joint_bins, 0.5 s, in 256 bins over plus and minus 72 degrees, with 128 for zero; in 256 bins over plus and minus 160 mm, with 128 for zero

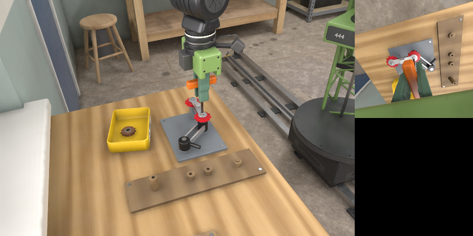R joints 1 44 88 0 48 -160, 944 -20 109, 0 0 -100, 36 93 0, 14. Torso joints 520. Camera 1354 425 517, -48 -64 -60, -77 64 -7

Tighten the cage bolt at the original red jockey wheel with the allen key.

128 129 128 128 127 128 0 128
